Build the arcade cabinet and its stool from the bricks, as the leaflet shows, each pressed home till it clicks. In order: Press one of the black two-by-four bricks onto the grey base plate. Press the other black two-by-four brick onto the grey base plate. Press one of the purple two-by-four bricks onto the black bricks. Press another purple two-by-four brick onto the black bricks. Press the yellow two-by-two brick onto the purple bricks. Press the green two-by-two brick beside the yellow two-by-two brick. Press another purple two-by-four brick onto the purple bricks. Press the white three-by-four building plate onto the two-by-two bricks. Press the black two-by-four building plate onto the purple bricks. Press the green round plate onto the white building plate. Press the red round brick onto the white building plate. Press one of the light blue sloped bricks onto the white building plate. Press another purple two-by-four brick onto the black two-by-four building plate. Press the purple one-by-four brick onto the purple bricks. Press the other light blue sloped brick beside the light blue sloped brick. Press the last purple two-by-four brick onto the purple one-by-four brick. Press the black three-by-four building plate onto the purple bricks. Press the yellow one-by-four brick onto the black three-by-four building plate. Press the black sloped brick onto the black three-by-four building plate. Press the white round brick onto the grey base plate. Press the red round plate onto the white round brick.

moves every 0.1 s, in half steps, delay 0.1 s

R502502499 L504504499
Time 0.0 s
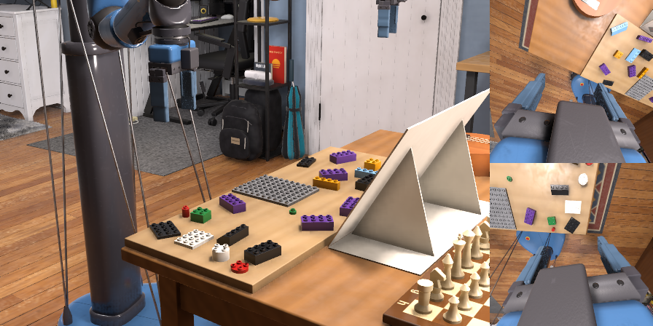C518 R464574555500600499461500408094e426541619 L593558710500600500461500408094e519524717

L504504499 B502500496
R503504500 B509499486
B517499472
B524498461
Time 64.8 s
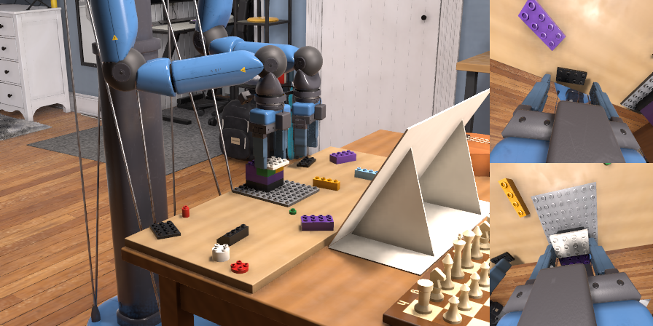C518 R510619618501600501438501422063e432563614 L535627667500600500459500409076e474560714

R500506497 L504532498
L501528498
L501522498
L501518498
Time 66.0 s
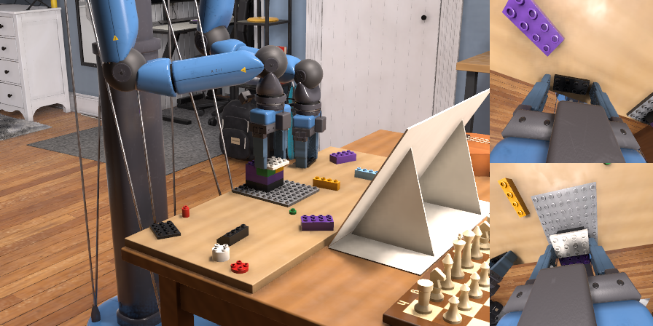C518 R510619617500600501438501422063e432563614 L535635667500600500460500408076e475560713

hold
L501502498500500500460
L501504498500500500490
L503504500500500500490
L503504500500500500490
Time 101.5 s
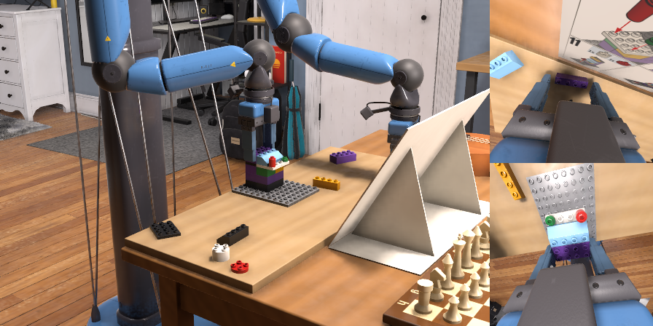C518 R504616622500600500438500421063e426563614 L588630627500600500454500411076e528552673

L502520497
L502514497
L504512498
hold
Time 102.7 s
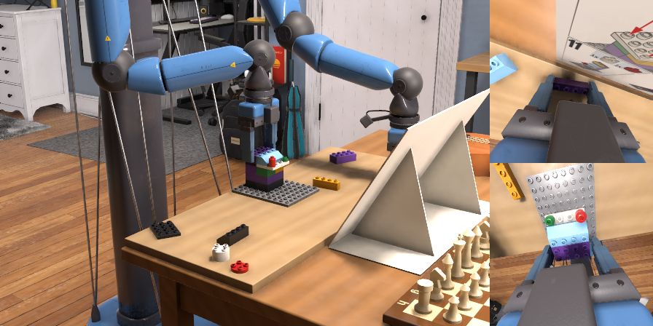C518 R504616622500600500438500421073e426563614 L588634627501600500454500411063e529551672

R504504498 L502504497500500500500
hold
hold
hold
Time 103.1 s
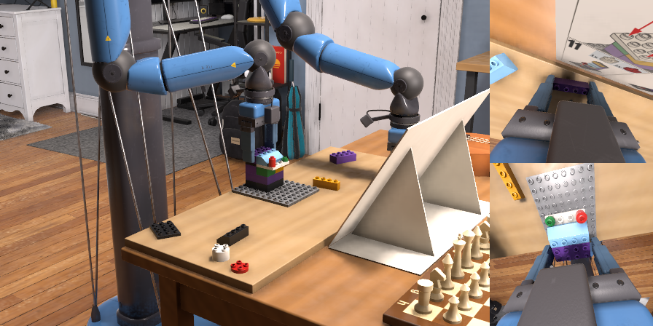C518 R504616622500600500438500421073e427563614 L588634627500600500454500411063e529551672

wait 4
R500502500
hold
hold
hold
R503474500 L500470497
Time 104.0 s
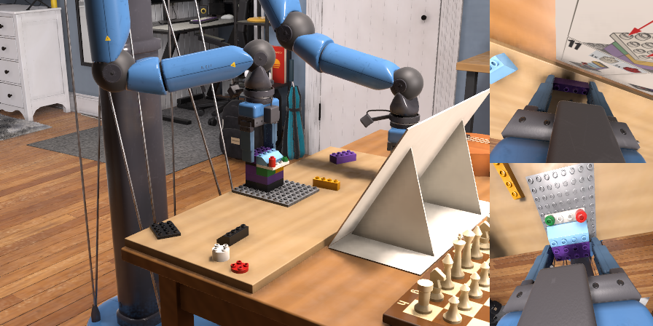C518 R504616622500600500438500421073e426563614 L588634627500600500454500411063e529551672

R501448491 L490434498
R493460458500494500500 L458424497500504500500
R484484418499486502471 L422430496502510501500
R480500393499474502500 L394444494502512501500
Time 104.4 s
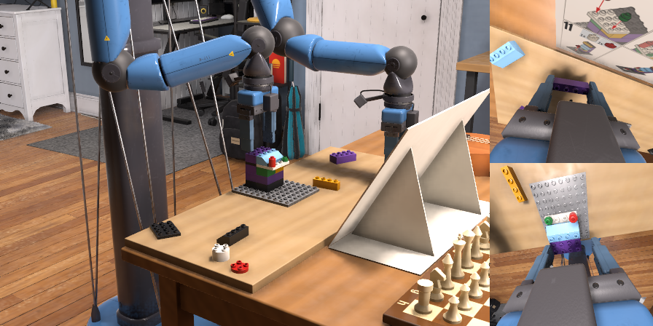C518 R503608616500600500441500419073e426563614 L582620627501600499452500412063e523555675

R478506382500464500500 L381460492502512501500
R477512379500454500500 L375472493500512503500
R477514379497446500500 L373478494500510503500
R477516379497438500500 L371484495500508503500
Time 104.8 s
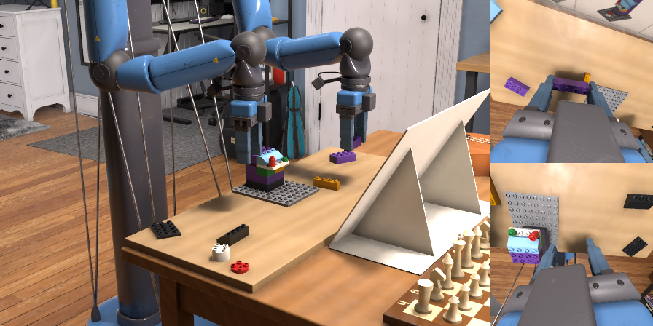C518 R498609591500600501467501406047e425563615 L555610626501600500445500417063e507561684

R478518382497432500500 L370488494500508503500
R479520387497430500500 L370492494499508502500
R480522393497428500500 L370496494499506502500
R482522400498426499500 L375500493500504503500
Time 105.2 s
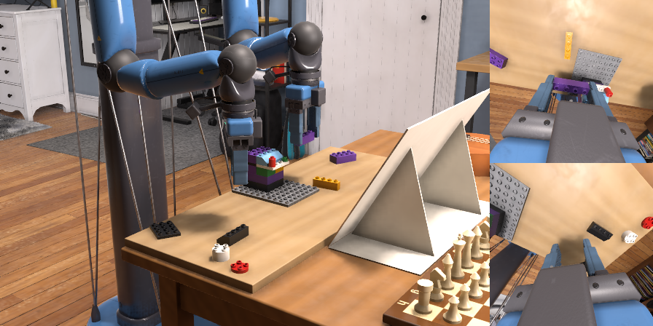C518 R492612566500600500517500401044e430563612 L527607625501600500440500420063e496563694

R484522408498426499500 L387506494500504503500
R487522415497426500500 L415514496
R488522420499426502500 L442520499
R487522425499426502500 L472516498
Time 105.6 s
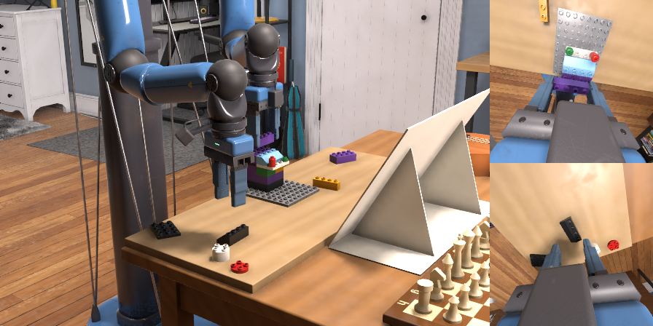C518 R489616547501600500567500426044e435563605 L505608624501600500438500421063e493563700

R488524430498428499500 L491508499
R490526437498434499500
R494528447497440500500 L501502498
R494530464499454502500
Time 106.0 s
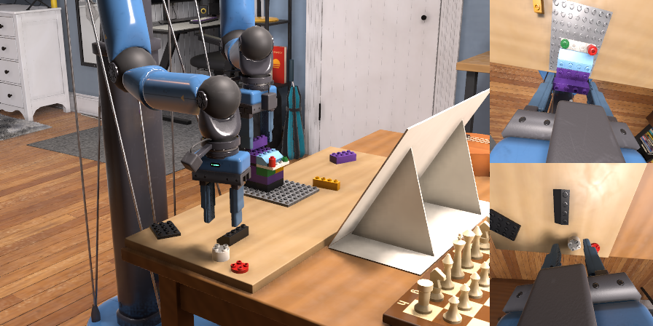C518 R486621532500600500597500474044e441560595 L502609624500600500438500421063e493563701

R498532479500472500500
R501522488498488499500
hold
R500504500500500500500
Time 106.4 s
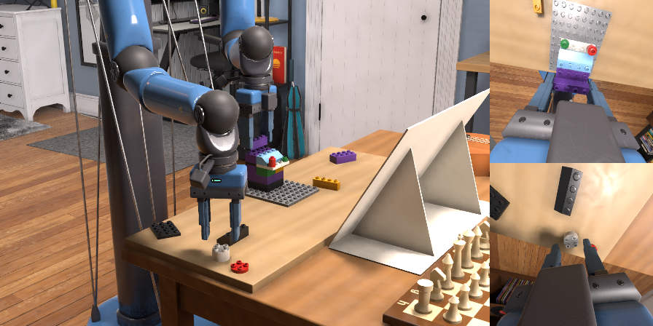C518 R485625529500600500599500487044e441560593 L502609624500600500438500421063e493563701

hold
hold
hold
L501502498
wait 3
L501504498500502500500
L501508498
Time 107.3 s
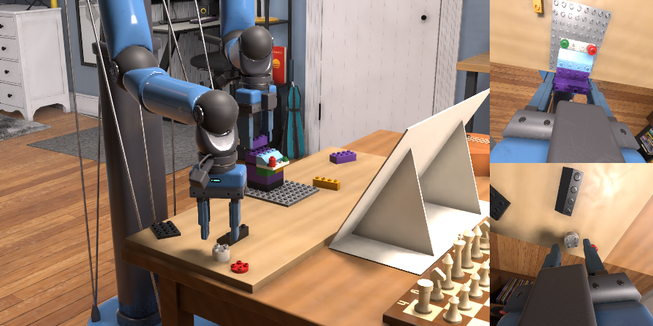C518 R485625529501600500599499487044e441560593 L502609624500600500438500421063e493563701

L501512498501500498500
L501512498
L501508498
hold
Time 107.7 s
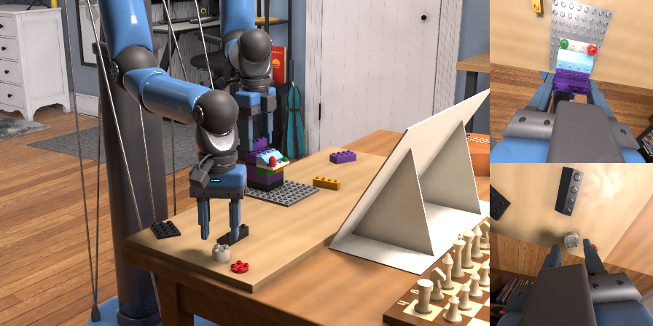C518 R485625529501600500599499487044e441560593 L502610624501600500438500422063e493563701

hold
L501510498
L501514498
L503514500
L503516500
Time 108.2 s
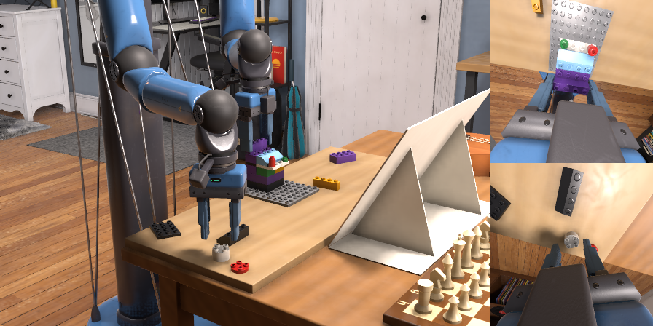C518 R485625529501600500599499487044e441560593 L502611624501600500438500422063e493563701

hold
hold
L501508498
L501504498500500500510
hold
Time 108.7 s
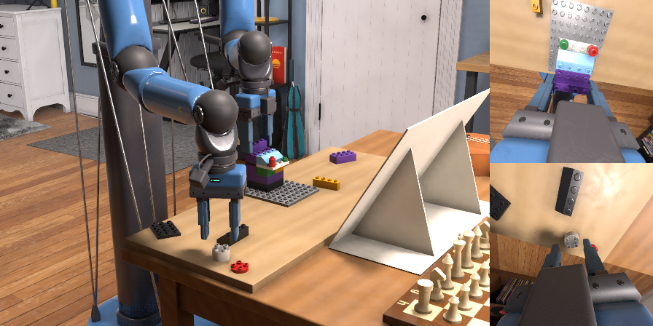C518 R485625529501600500599499487044e441560593 L502611624501600500438500422063e493563701

hold
hold
L502498501
L502474501
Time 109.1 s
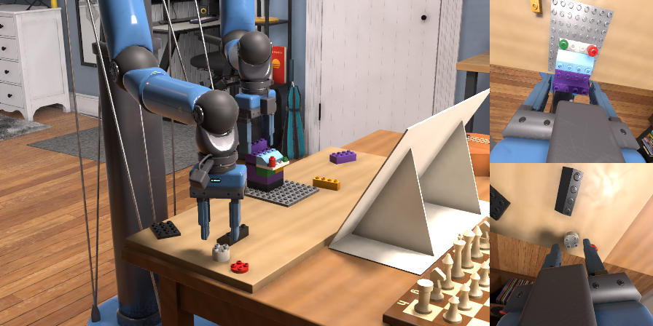C518 R485625529501600500599499487044e441560593 L502612624501600500438500422073e493563701

L509452501502502501500
L542462510502506501500
L580484522500512500503
L604500529500524500500
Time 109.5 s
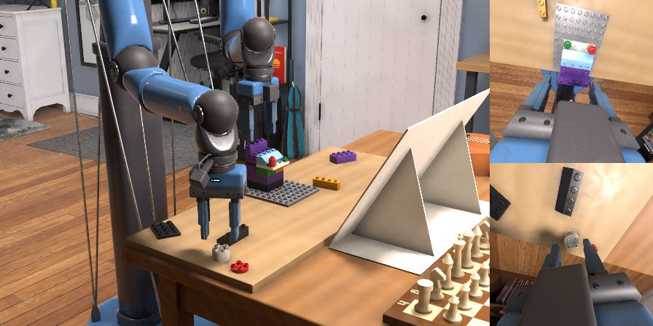C518 R485625529501600500599499487044e441560593 L506604625500600500436500423073e493563700

L615508534500534500500
L617512536500540500500
L618514534501548498500
L618518534501556498500
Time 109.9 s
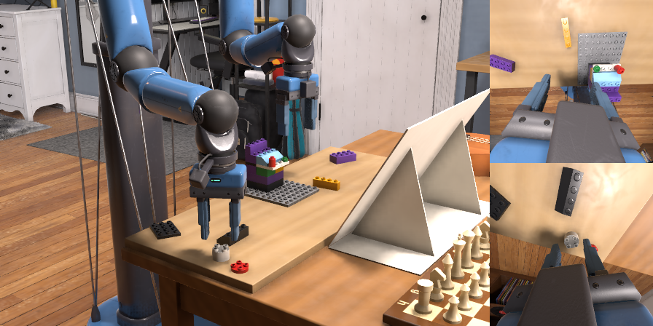C518 R485625529501600500599499487044e441560593 L529604632499600499420499440076e493563699

L618520534501562498500
L616522533501566498500
L613524533501570498500
L606524533500572497500
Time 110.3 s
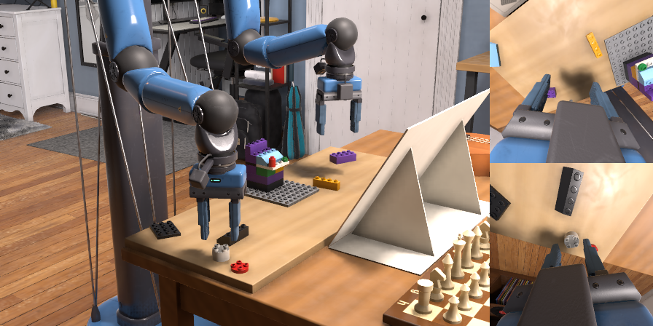C518 R485625529501600500599499487044e441560593 L554607640499600500402499481076e500563693

L600524529500572497500
L594524527502574497500
L588526525502574497500
L582526523501572498500
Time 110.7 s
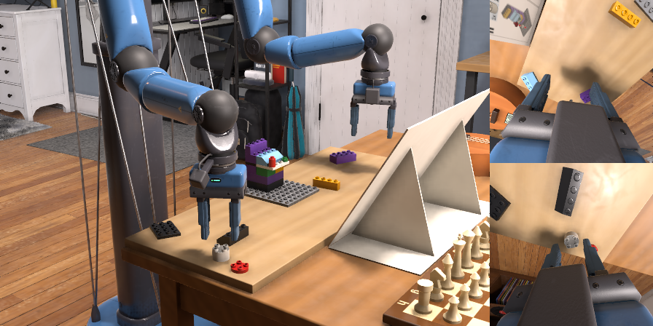C518 R485625529501600500599499487044e441560593 L578612648500600500409500542076e513560687

L580526522500572500500
L575528521498574499500
L569528519500572497500
L560528515501566498500
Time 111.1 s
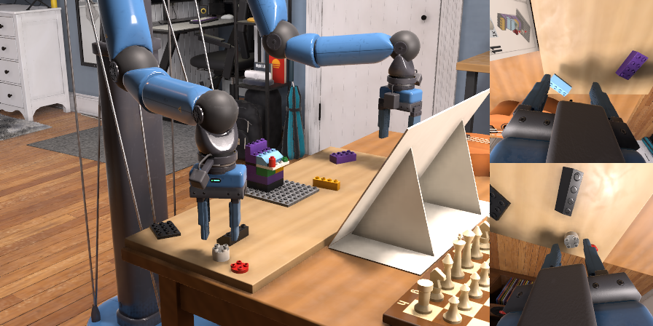C518 R485625529501600500599499487044e441560593 L592617652499600500439500579076e522557685

L552530512501560498500
L538534509500544500500
L523532506500528500500
L512522501500514497500
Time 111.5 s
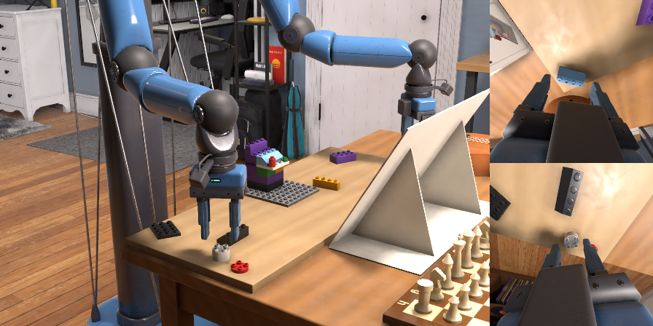C518 R485625529501600500599499487044e441560593 L603623656499600500478500598076e532553684

hold
L501504498500500500500
hold
L504508498
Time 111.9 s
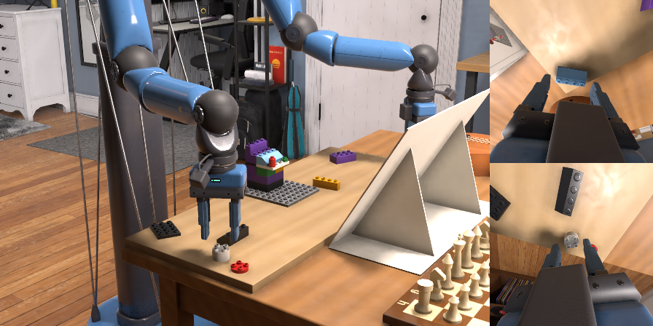C518 R485625529501600500599499487044e441560593 L604625656500600500485500599076e533553684

L504518498500498500500
L503528500
L503532500
L503530500
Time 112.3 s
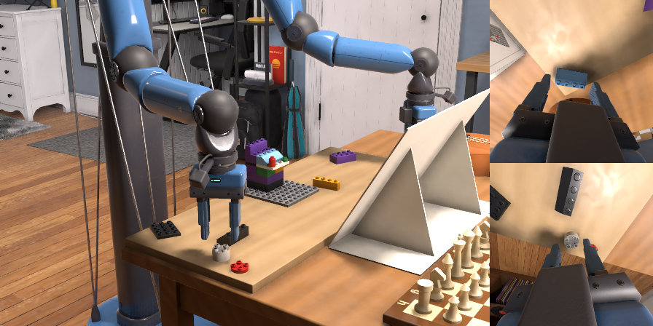C518 R485625529501600500599499487044e441560593 L604628656500600500484500599076e533553683

L504526498
L504520498
L504514498
L501512498
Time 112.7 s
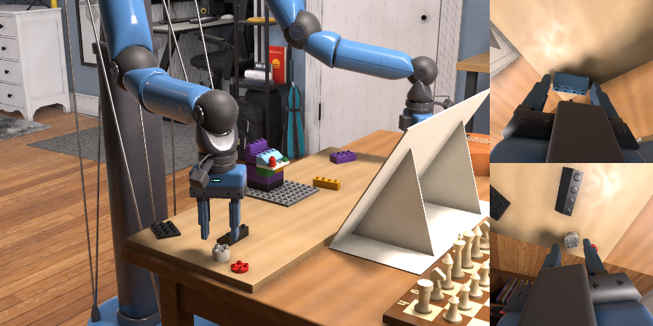C518 R485625529501600500599499487044e441560593 L604632656500600500484500599076e535552683

hold
hold
L504504498500500500460
L504504498500500500460
L504506498500500500460
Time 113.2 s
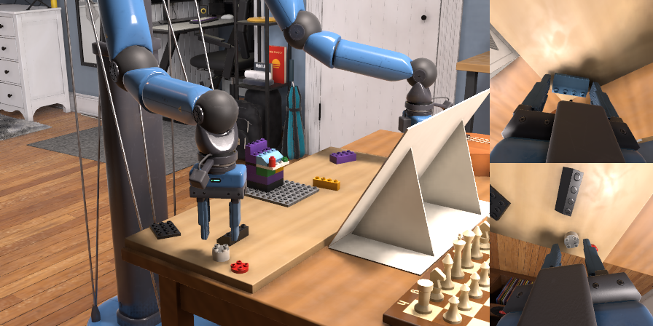C518 R485625529501600500599499487044e441560593 L604633656500600500484500599076e535552683

L504506498500500500460
L504506498500500500490
L504506498502500501490
L504506498502500501490
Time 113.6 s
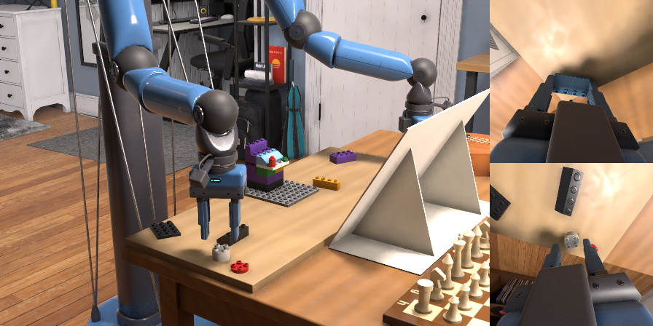C518 R485625529501600500599499487044e441560593 L604633656500600500484500599063e535552683

hold
L503506500
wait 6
L504508498
hold
hold
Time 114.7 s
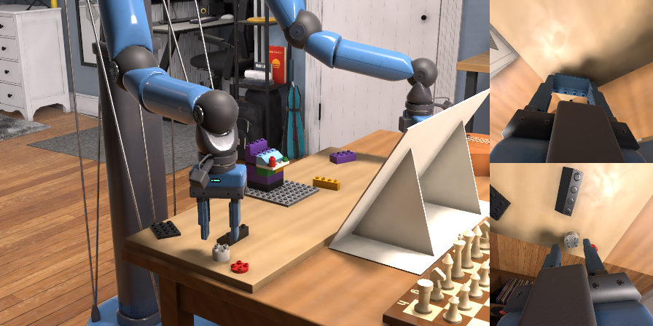C518 R485625529501600500599499487044e441560593 L604633656500600500484500599063e535552683

R504504498
hold
L503502500500498500500
L501470498500496500500
L498436496500488500500
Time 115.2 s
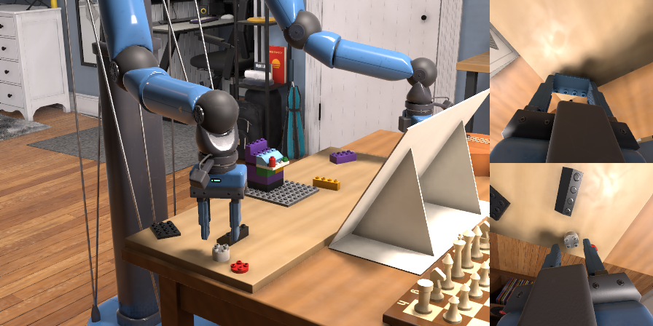C518 R485625529501600500599499487044e441560593 L604632656500600500483500598063e535552683

L479424488500466500500
L459430481500444503500
L446446476500430503500
L438462474499424502500
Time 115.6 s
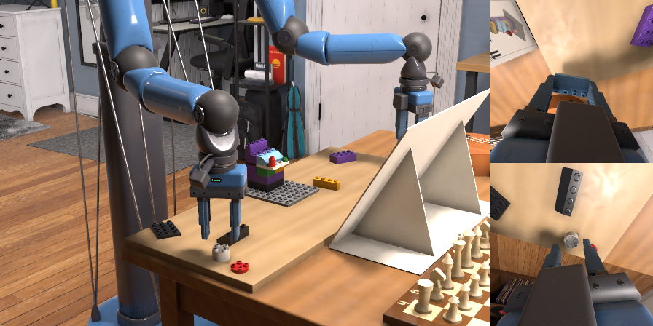C518 R485625529501600500599499487044e441560593 L598616654500600500454500589063e527556684

L434474473500424500500
L430478471500424503500
L424480469499422502500
L417482466499422502500
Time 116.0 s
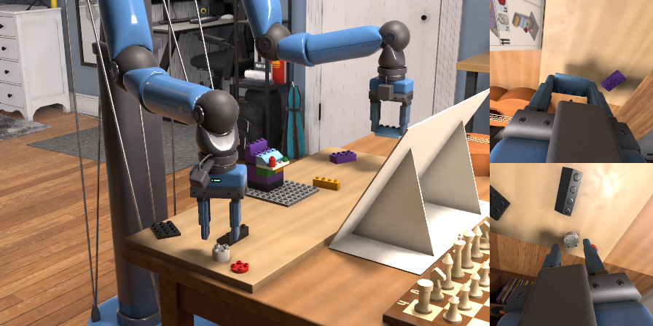C518 R485625529501600500599499487044e441560593 L582609648500600500413501549063e516559686

L410484464499422502500
L407484462500422503500
L399486459500424503500
L392488456499424502500
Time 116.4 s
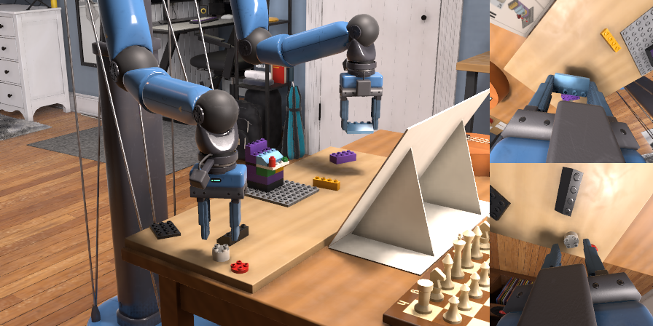C518 R485625529501600500599499487044e441560593 L562605640501600500400501492063e505562690

L386490454499428502500
L381492453499434502500
L380496452499442502500
L381498453499450502500
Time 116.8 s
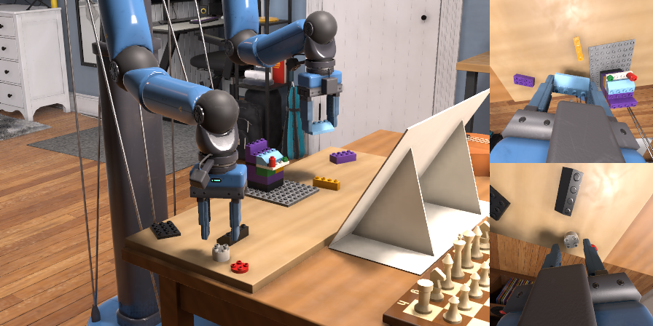C518 R485625529501600500599499487044e441560593 L536602631501600500418501443063e497563694

L389502456500460503500
L399508459500470503500
L423514468499482502500
L447518478499490502500
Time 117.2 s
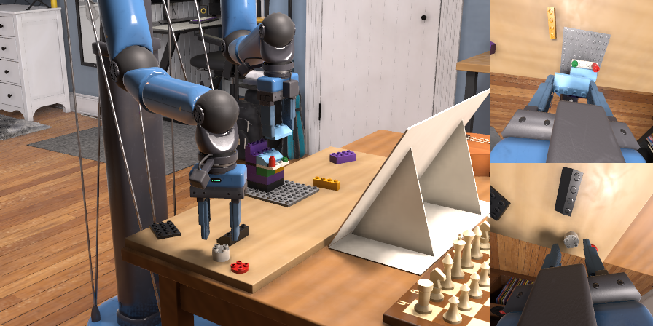C518 R485625529501600500599499487044e441560593 L513602622501600501436501423063e494563695

L472514488
hold
hold
hold
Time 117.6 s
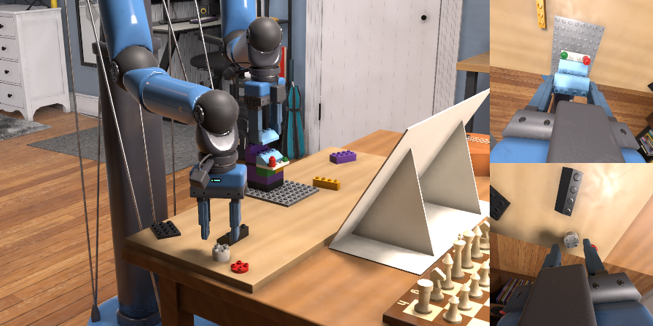C518 R485625529501600500599499487044e441560593 L508604620501600500438501421063e494563695

hold
hold
L501502498
hold
L502502497
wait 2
L500506500
L498510499
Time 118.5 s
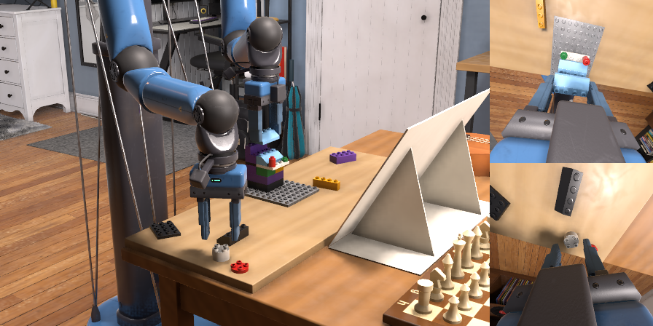C518 R485625529501600500599499487044e441560593 L508604620501600500438500421063e494563695

L498516499
L501520498
L503522500499500502500
L502522501
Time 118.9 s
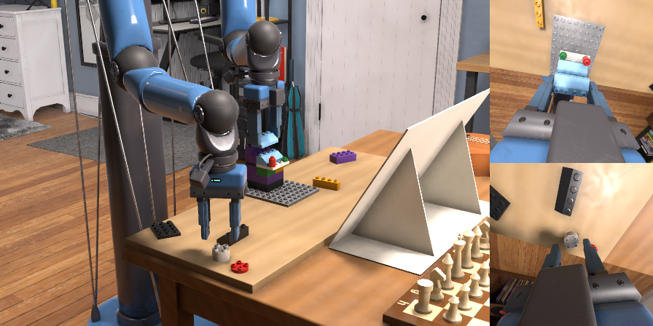C518 R485625529501600500599499487044e441560593 L507606620501600500438501421063e494563695

L500518500
L498514499
L500510500
L501510498
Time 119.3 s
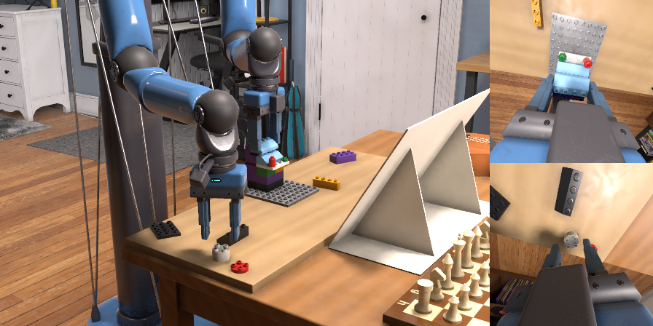C518 R485625529501600500599499487044e441560593 L507609620500600500438500421063e494563696

hold
hold
L501514498
L501522498
